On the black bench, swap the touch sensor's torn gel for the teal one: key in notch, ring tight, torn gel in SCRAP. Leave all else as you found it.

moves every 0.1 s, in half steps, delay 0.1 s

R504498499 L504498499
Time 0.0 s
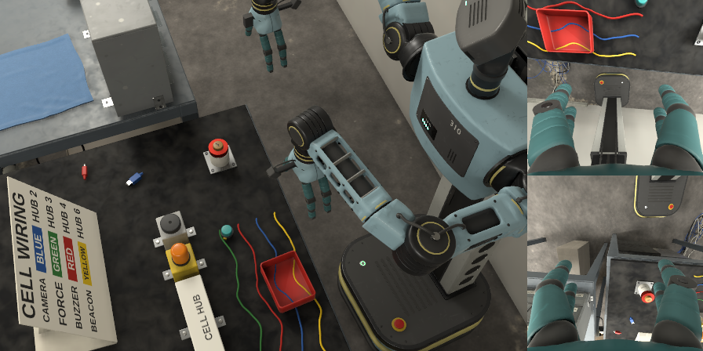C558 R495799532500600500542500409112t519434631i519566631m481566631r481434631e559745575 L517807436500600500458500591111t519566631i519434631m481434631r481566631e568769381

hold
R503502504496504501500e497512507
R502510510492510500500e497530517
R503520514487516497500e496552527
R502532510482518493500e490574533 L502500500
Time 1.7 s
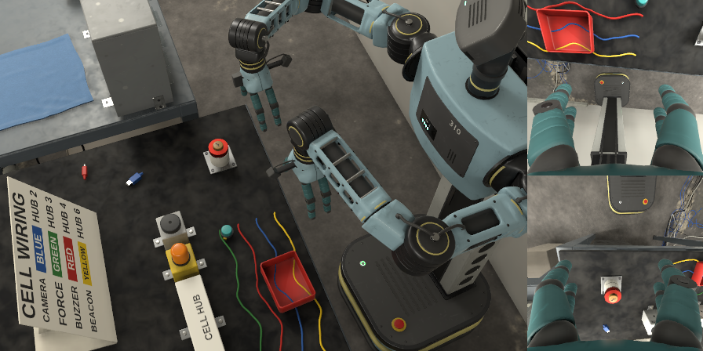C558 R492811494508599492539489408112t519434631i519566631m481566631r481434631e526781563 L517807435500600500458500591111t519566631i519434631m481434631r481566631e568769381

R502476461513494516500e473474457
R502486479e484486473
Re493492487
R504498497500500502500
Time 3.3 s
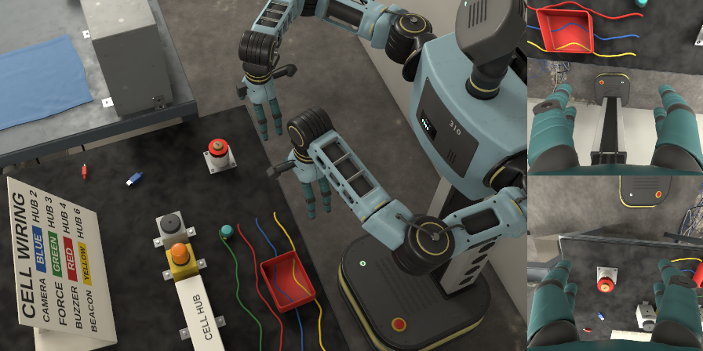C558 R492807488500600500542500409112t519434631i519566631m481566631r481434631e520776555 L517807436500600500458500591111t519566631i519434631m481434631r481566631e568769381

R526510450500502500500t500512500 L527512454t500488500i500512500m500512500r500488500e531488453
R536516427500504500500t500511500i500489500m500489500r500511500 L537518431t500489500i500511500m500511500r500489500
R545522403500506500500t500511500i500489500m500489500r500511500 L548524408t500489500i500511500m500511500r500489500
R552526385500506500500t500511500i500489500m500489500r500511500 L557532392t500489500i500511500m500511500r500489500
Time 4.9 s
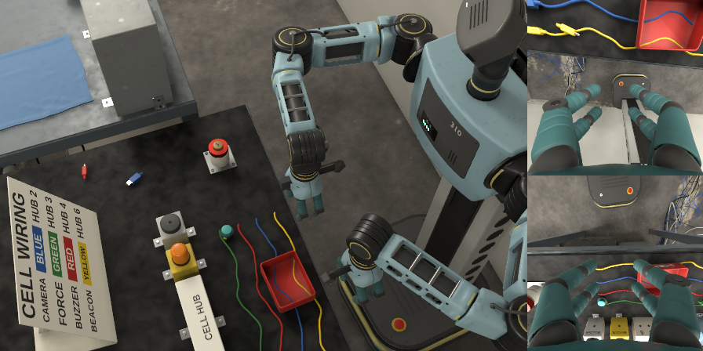C558 R516820434500600501532501405048t519468631i519532631m481532631r481468631e511778509 L543822385500600500458500591035t519526631i519474631m481474631r481526631e609777346

hold
hold
Lt500501500i500499500m500499500r500501500
hold
R499498504 L501498504
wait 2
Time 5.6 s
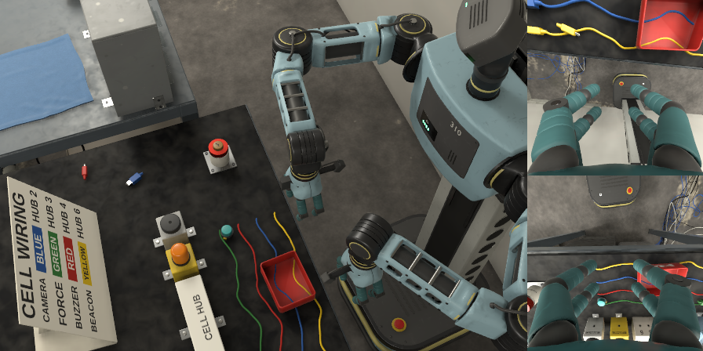C558 R516820434500600500532500405048t519468631i519532631m481532631r481468631e511778509 L543822385500600500458500591039t519528631i519472631m481472631r481528631e609777346

R501500504 L503498504
hold
hold
hold
B501497499
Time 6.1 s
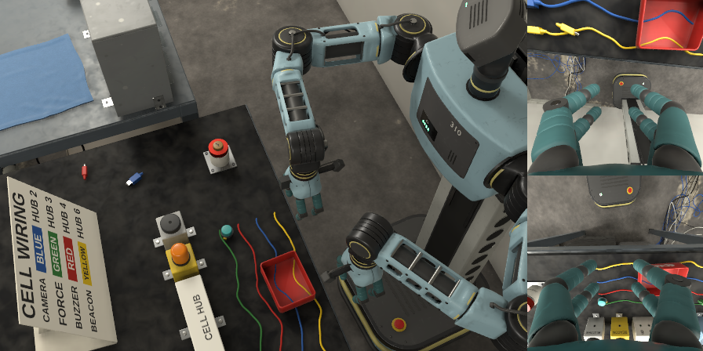C558 R515820434500600500532500405048t519468631i519532631m481532631r481468631e511778509 L543822385500600500458500591040t519528631i519472631m481472631r481528631e609777346

B506489497
B512478495
L493498508 B518466493
B523456490
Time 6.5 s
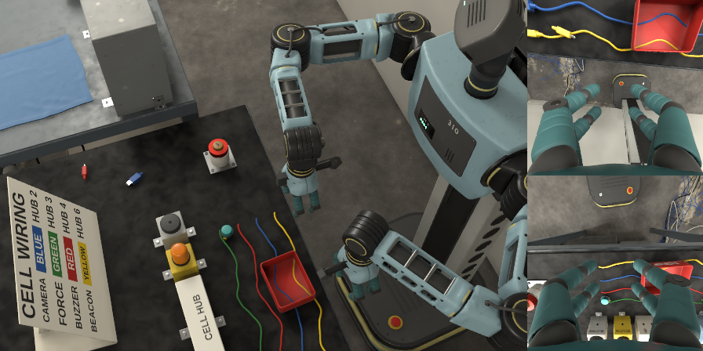C558 R512820437499600501532501405048t519468631i519532631m481532631r481468631e507778513 L540822388500600500459499591040t519528631i519472631m481472631r481528631e603777350

B527449488
B529445487
B530443486
B529444487
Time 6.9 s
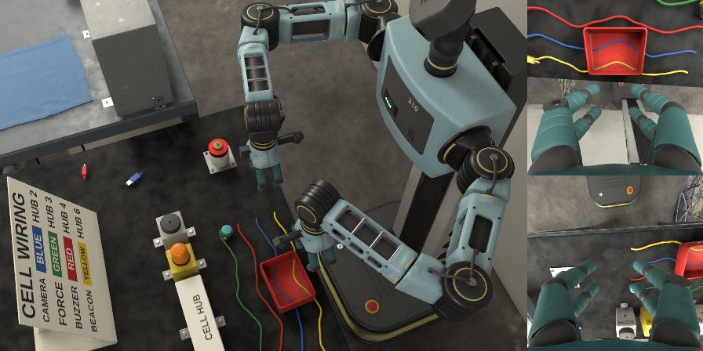C558 R491821456500600500529500404048t519468631i519532631m481532631r481468631e491778531 L517822406500600500462500592040t519528631i519472631m481472631r481528631e581777364

B527447488
B524454489
B520463491
B514474494
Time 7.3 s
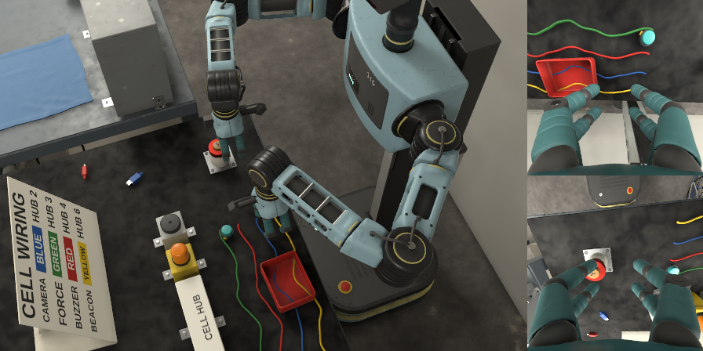C558 R471821476500600500525500403048t519468631i519532631m481532631r481468631e473778551 L495822425500600500465500594040t519528631i519472631m481472631r481528631e558777381

B508485497
hold
hold
hold
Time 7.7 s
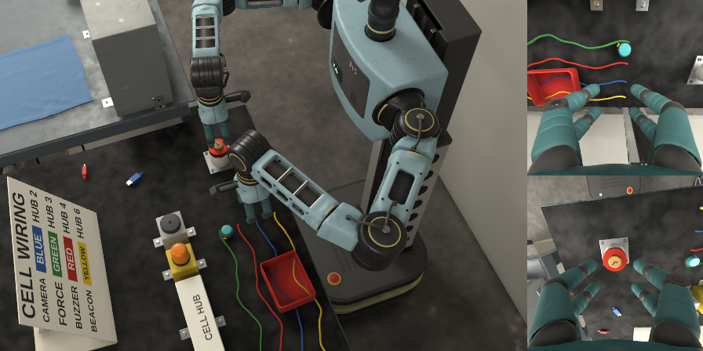C558 R465820483500600500524500403048t519468631i519532631m481532631r481468631e467778558 L488821432500600500466500594040t519528631i519472631m481472631r481528631e550777387

hold
hold
hold
hold
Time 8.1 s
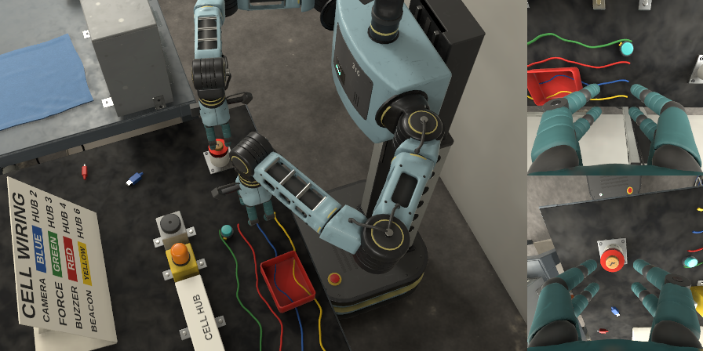C558 R465820482500600500524500403048t519468631i519532631m481532631r481468631e468778558 L489822431500600500466500594040t519528631i519472631m481472631r481528631e550777387

hold
hold
hold
hold
